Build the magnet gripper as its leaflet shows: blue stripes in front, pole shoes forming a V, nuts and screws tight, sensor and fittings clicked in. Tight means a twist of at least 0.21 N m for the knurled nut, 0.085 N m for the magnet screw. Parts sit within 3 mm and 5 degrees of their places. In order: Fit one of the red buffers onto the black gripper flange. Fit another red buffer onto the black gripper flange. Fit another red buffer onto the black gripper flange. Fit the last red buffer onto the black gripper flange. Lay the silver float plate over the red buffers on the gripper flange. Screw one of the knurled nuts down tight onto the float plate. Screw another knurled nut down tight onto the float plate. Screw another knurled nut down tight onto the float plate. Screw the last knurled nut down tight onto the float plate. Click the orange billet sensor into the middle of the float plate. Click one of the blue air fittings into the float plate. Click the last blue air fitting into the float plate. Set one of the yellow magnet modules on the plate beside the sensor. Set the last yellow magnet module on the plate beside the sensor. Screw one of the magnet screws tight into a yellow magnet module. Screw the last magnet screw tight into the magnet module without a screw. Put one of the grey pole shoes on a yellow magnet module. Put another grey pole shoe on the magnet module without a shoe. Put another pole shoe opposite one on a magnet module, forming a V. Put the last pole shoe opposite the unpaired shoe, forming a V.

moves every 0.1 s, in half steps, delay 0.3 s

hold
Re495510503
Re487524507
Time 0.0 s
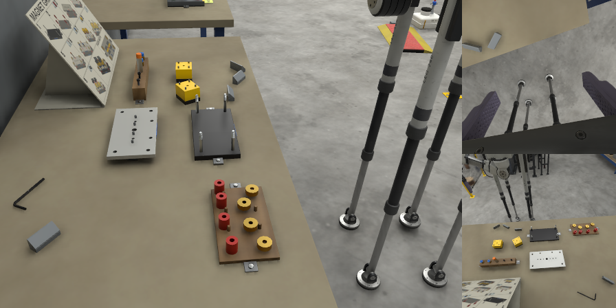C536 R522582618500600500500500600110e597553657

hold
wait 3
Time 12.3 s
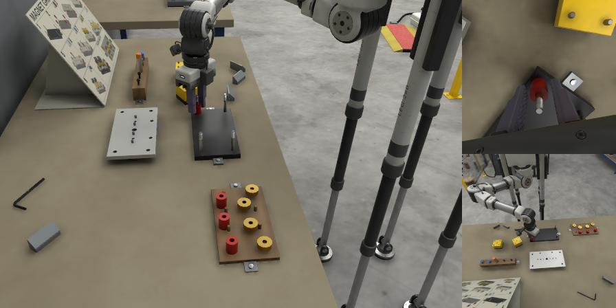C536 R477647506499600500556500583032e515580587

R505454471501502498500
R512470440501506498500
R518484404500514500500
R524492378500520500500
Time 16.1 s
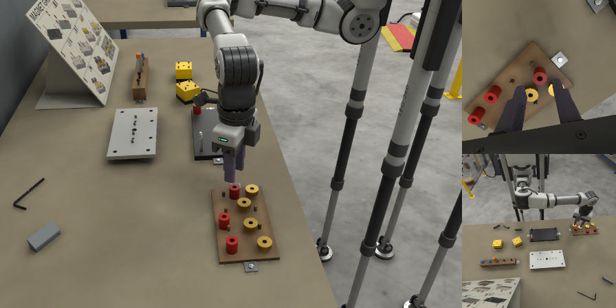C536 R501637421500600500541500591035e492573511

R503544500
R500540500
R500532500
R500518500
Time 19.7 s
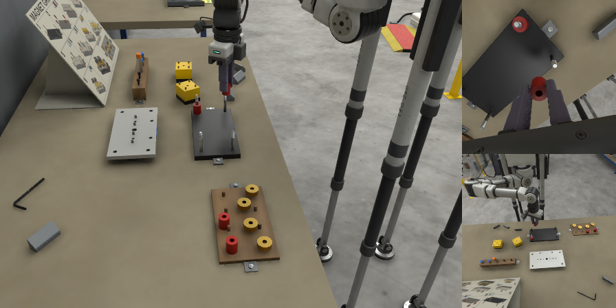C536 R497629503500600499541501591020e517572588

hold
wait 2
R498510499
R498522499
R500528500
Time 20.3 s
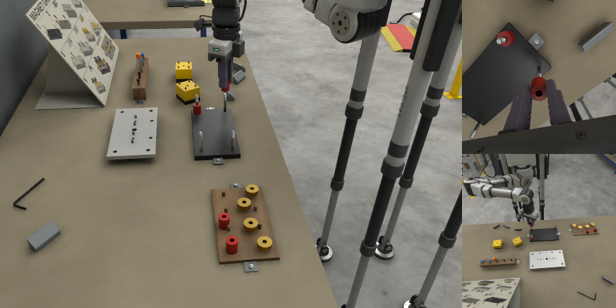C536 R496630508500600500541500591020e523574594

R500528500
R500534500
R498544499
R500550500
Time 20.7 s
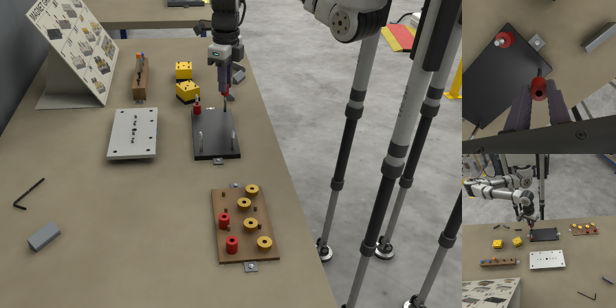C536 R496633508500600500541500591020e523576594

R500546500
R500536500
R500524500
hold
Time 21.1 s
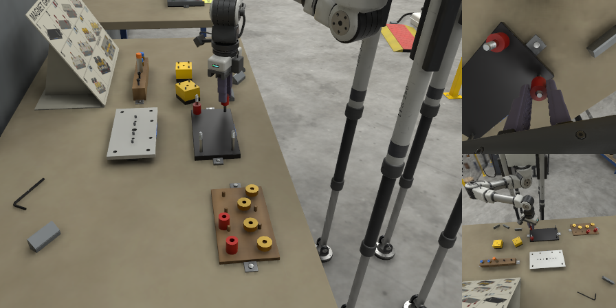C536 R496640508500600500541500591020e522580594

hold
R500504500500498500512
hold
R500504500500500500500
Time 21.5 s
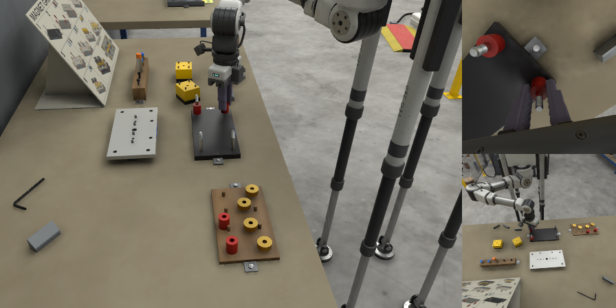C536 R496646508500600500541500591020e522582594

hold
hold
R500500500
hold
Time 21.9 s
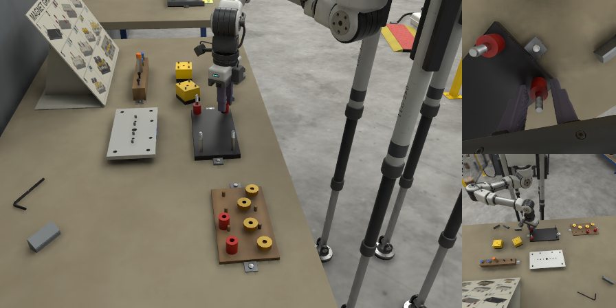C536 R496647508500600500541500591032e522582594

hold
R500478500
R500454500
R500440500
R501442493
R500454469
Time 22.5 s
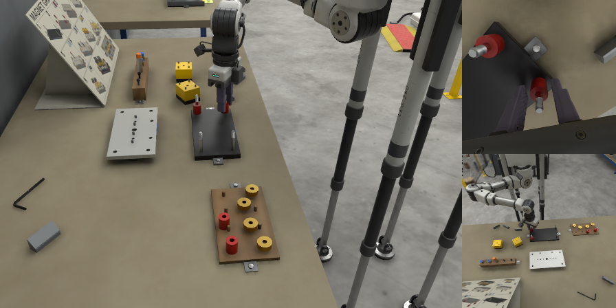C536 R496646508500600500541500591032e522582594

R499468440
R501484403
R500492376
R501498359
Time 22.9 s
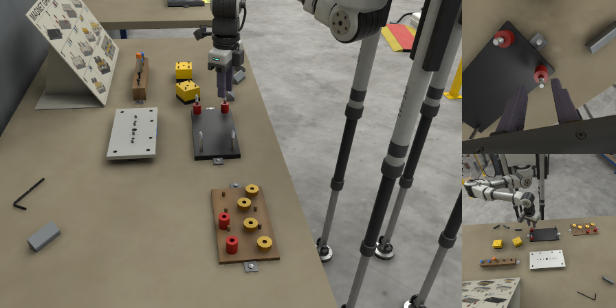C536 R496635506500600500541501591032e521576592

R502500355
R502500355500500500500
R502500355
R502500355
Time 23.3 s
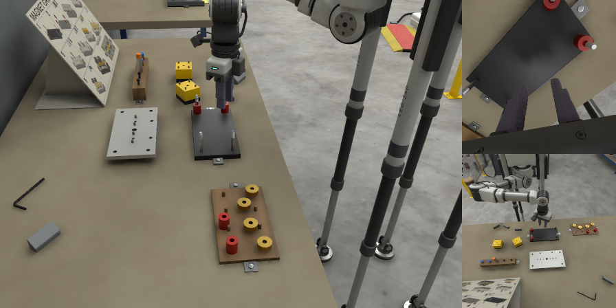C536 R496632483500600500541500591032e505572572

R502500355
R500500354
R500500354
R499502355
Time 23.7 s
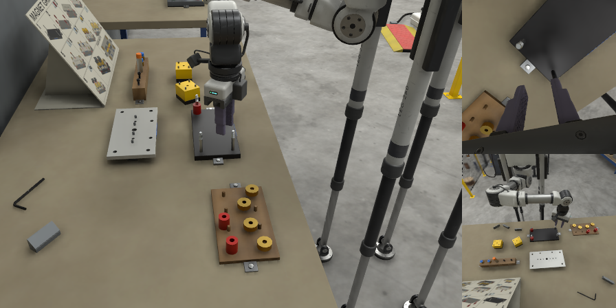C536 R496632454500600501541499591032e493571543

R499504358
R500510369
R499514386
R499520422
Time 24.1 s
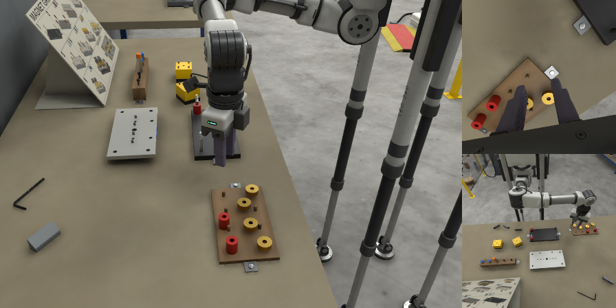C536 R496632428500600501541499591032e492572514

R497524456
R495518483
hold
hold
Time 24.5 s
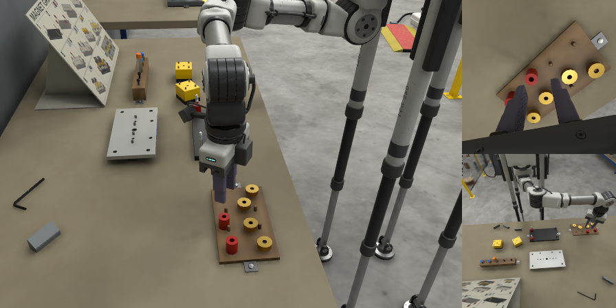C536 R497634402500600501541499591032e498575491

hold
hold
hold
R500514500
R500530500
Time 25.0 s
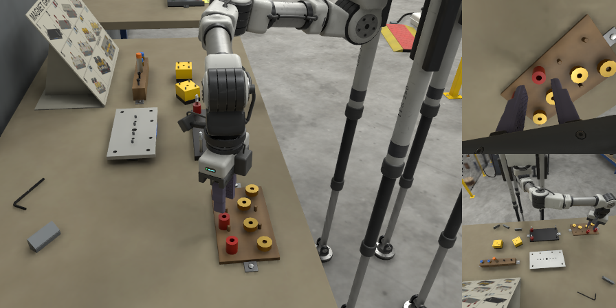C536 R496637400500600500541500591032e498576489

R500542500
R500544500
R500540500
R500532500
R500518500
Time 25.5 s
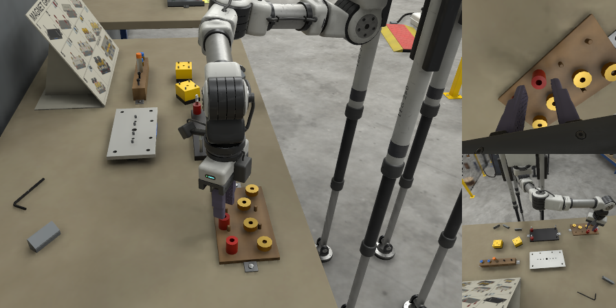C536 R496642400500600500541500591032e498579489

hold
R500500500
hold
hold
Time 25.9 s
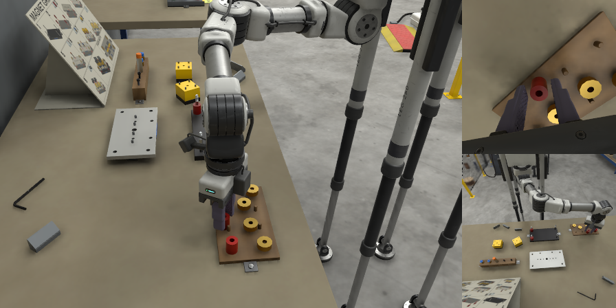C536 R496648400500600500541500591032e497582489

R500500500500500500468
hold
hold
hold
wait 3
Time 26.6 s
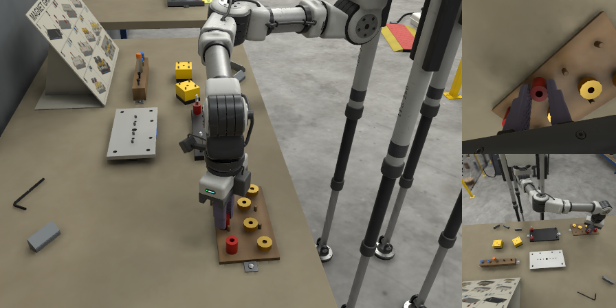C536 R496648400500600500541500591021e497582489

hold
R500480500
R500458503
R497444510
R495444522
R489450540
R488456557
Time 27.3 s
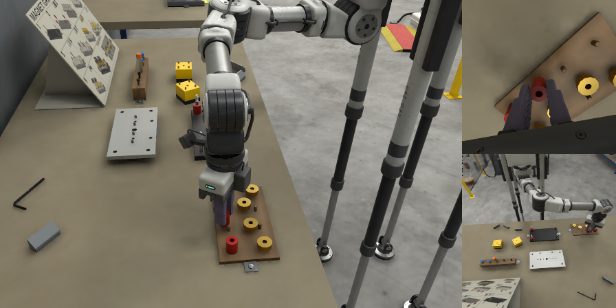C536 R496644400500600500541500591020e497580490

R481464577
R479470593
R472478611
R470484623e484494621
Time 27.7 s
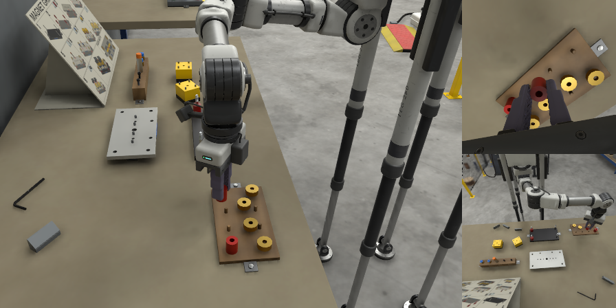C536 R494634407500600500541500591020e496574497

R468492631
R469498634
R469502627
R473504609
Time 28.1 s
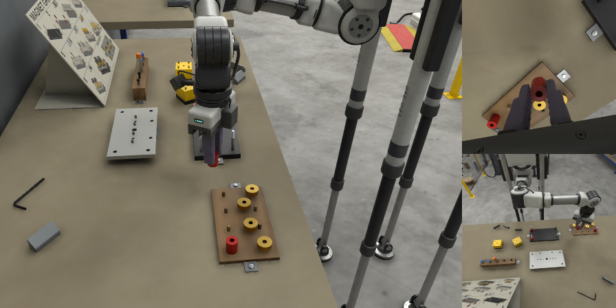C536 R489629428499600500541501591020e492571518

R481508580
R488510552
R493508525
hold
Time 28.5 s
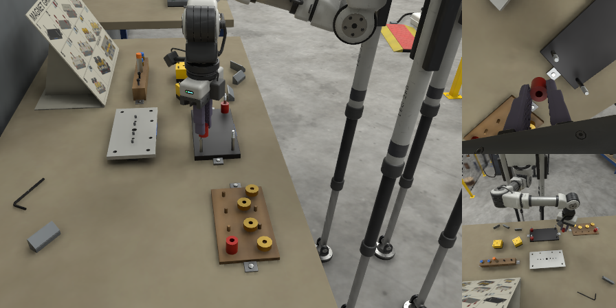C536 R484629453500600500541501591020e493571543

hold
hold
hold
R500510500
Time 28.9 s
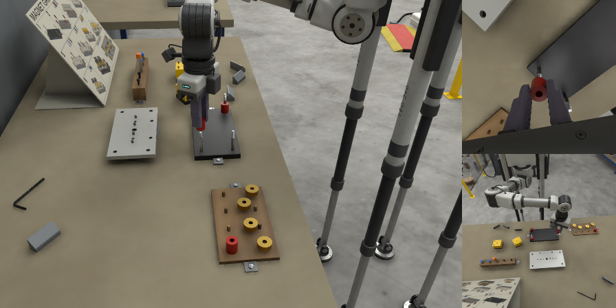C536 R482630460500600500541500591020e495572549

R500520500
R500526500
R500526500
R502536501
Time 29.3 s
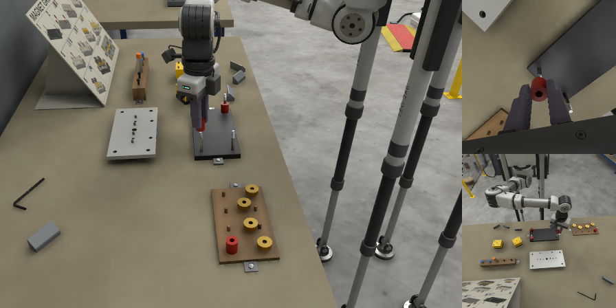C536 R482632460500600500541500591020e494572549

R500546500
R500548500
R500546500
R500536500
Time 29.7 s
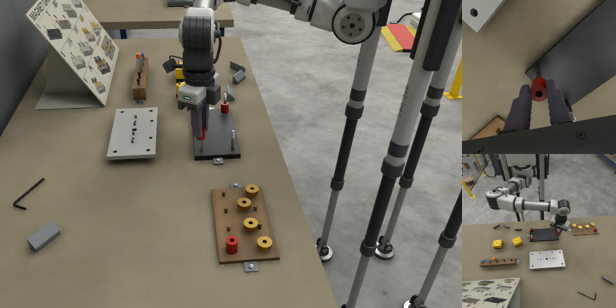C536 R482638460500600500541500591020e494575549

R500524500
R500510500
hold
hold
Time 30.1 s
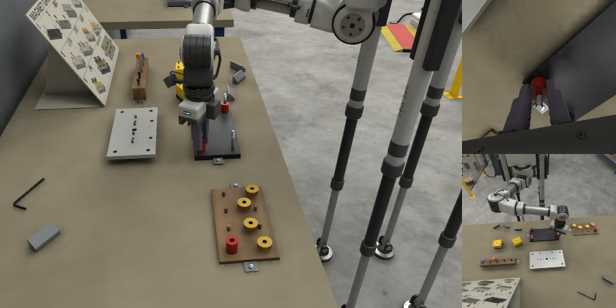C536 R482646460500600500541500591020e493579549

R500504500500500500512
hold
hold
hold
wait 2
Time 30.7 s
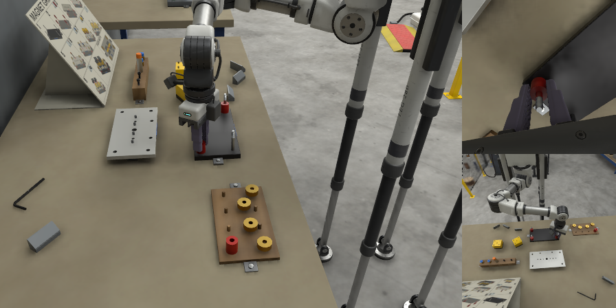C536 R482647460500600500541500591020e493580549

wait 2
R500478500
R500456500
R500440500
R501442496
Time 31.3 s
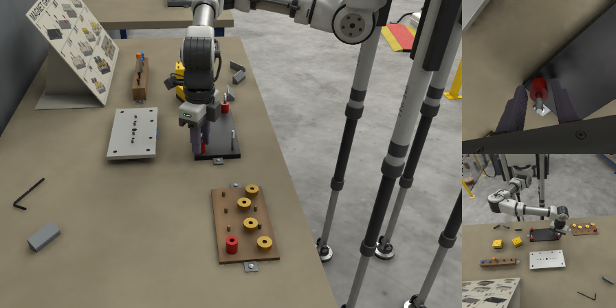C536 R482647460500600500541500591032e493580549

R506454474
R513468446
R522482410
R530492383
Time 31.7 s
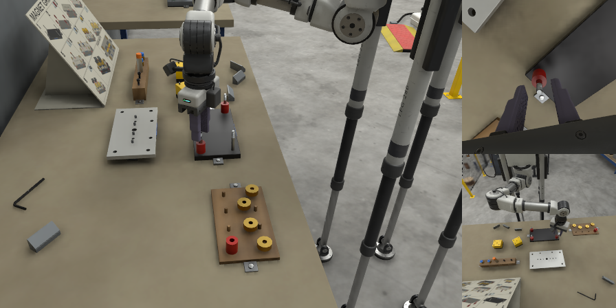C536 R482637460500600500541500591032e494575549

R533498367
R534500363
R532500361
R534500360
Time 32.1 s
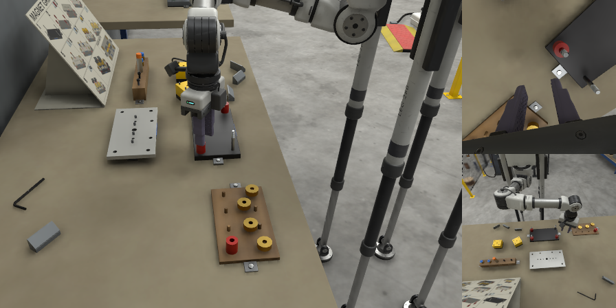C536 R486633444500600500541500591032e492573533

R534500360
R534502363
R531508373
R526514388
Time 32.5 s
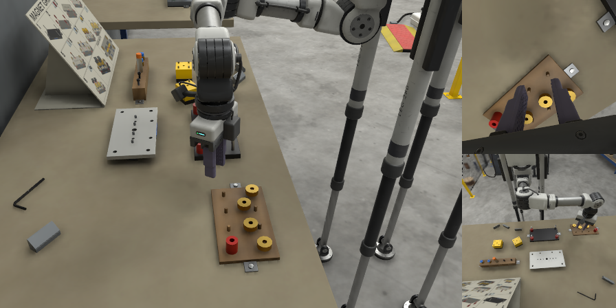C536 R492632416500600501541499591032e493573506

R517520421
R509522454
R499518482
hold
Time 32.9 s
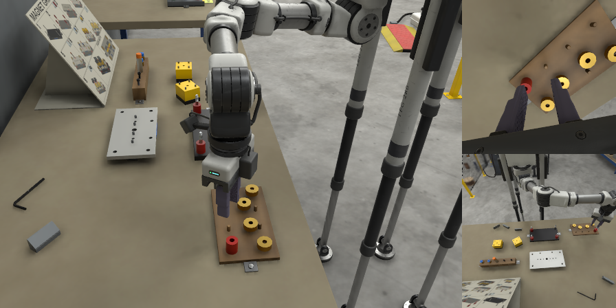C536 R499634391500600501541499591032e503576480

hold
hold
hold
R500514500
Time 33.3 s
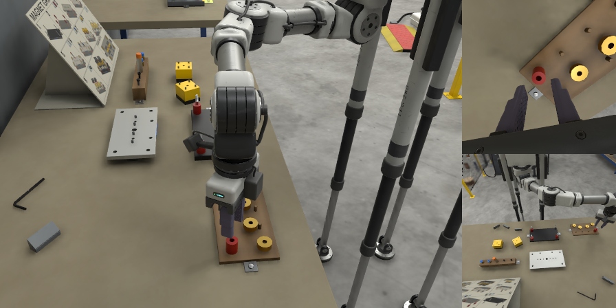C536 R500637385500600500541500591032e506579474

R501528498
R501540498
R500542500
R500542503
R500534500
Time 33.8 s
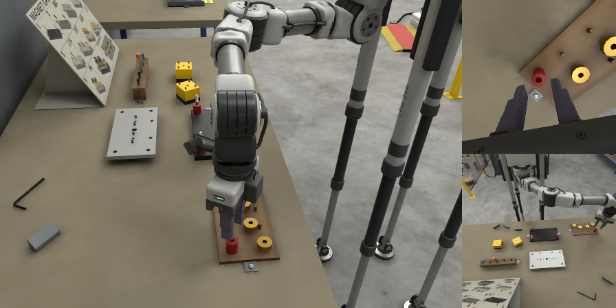C536 R500639385500600500541500591032e506580474

R500520500
hold
hold
hold
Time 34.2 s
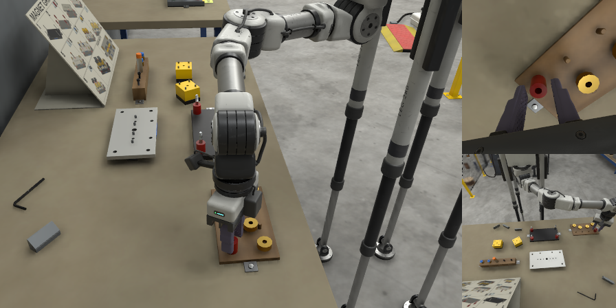C536 R500647385500600500541500591032e506584474

R500498500500500500467
hold
hold
hold
hold
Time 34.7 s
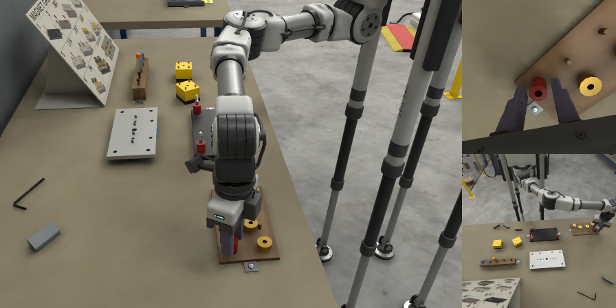C536 R500648385500600500541500591032e506584474

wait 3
R500480500
R499458502
R500440513
R500440528
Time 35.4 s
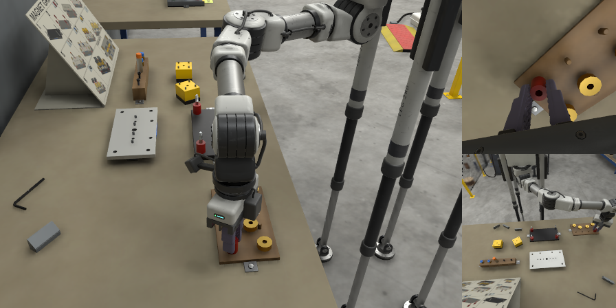C536 R500648385500600500541500591020e506584474

R500444551
R500454570
R501464591
R501472607
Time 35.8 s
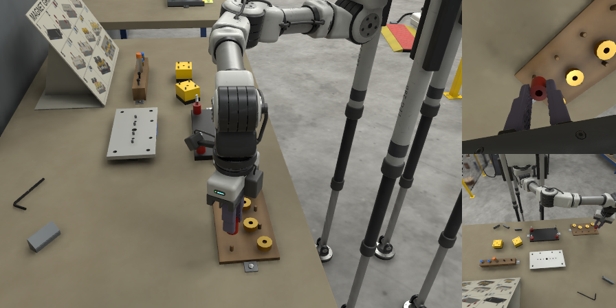C536 R500637388499600500541500591020e504579477

R502480622
R501488632
R500494636
R502500638
